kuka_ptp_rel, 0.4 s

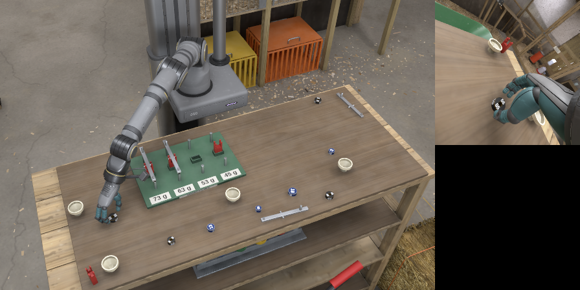R joints 31 65 -24 43 13 39 14, 555 -439 39, 0 0 -100, 55 -83 0, 38, tips 12 14 104, 20 65 105, 5 65 105. Torso joints 532. Base. Camera 1423 -440 1160, -65 26 -72, 37 93 -1

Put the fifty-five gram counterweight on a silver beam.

PTP_REL {A1 0.05, A2 0.68, A3 0.10, A4 0.00, A5 0.01, A6 -0.69, A7 0.11}
GRIP(38.2)
